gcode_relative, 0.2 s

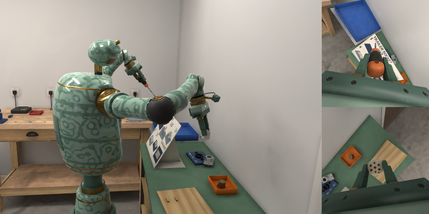R 392 -430 357, 20 -24 -95, -78 -63 0, 35. L 403 328 489, 65 -1 -76, 38 -86 33, 33. Base. Camera -247 -1281 686, 43 87 -21, 90 -44 4

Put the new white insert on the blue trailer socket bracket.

T1 G91 G1 X0.0 Y0.0 Z0.0 A0.0 B0.0 C0.0 S26.5
T2 G91 G1 X0.0 Y0.0 Z0.0 A0.0 B0.0 C0.0 S0.0
M100 (base) -1.8 0.0 1.8
